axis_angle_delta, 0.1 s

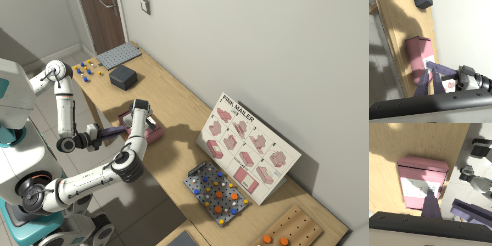R 515 -31 79, 2 43 -90, -100 2 -1, 0. L 441 -36 109, 93 -2 -37, 37 -3 93, 13. Base. Camera 188 -803 1125, 39 47 -79, 77 -64 0

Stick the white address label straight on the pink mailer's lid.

right position: -0.2 0.1 -0.9; rotation: -0.38 0.89 0.25 0.8
left position: 0.0 0.0 -0.1; rotation: 0.54 0.75 -0.37 0.1
base: 0.0 0.0 0.0
